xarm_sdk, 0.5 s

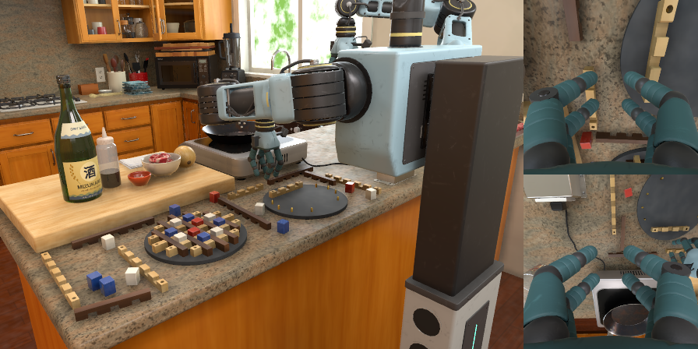R 405 -250 322, 0 0 -100, 0 100 0, 28, tips 19 -22 132, 19 22 131, -19 22 131, -19 -22 131. L 494 -4 66, -1 0 -100, -100 -2 1, 28, tips 19 22 131, 19 -22 131, -19 -22 131, -19 22 131. Base. Camera -426 784 469, 73 -61 -32, -65 -76 -2
right.set_servo_cartesian([404.9, -249.9, 322.3, 179.8, 0.0, 179.8])
right.set_gripper_position(212)
right.move_thumb(18.6, -22.2, 131.6)
right.move_index(18.6, 21.8, 131.2)
right.move_middle(-18.6, 21.8, 131.2)
right.move_ring(-18.6, -21.8, 131.2)
left.set_servo_cartesian([493.8, -4.1, 65.9, 179.7, -0.1, -89.0])
left.set_gripper_position(212)
left.move_thumb(18.6, 22.0, 131.2)
left.move_index(18.6, -22.0, 130.6)
left.move_middle(-18.6, -22.0, 130.6)
left.move_ring(-18.6, 21.7, 131.2)
base.move(0.0, 0.0, 0.0)

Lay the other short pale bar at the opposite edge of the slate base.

right.set_servo_cartesian([405.2, -250.4, 322.1, 179.9, 0.0, 179.8])
right.set_gripper_position(210)
right.move_thumb(18.6, -22.1, 131.6)
right.move_index(18.6, 22.5, 130.5)
right.move_middle(-18.6, 22.6, 130.5)
right.move_ring(-18.6, -22.6, 130.5)
left.set_servo_cartesian([526.4, 12.2, 47.4, 179.8, 0.1, -89.2])
left.set_gripper_position(213)
left.move_thumb(18.6, 22.0, 131.3)
left.move_middle(-18.6, -21.7, 130.6)
left.move_ring(-18.6, 21.5, 131.5)
base.move(0.2, 0.2, 0.0)
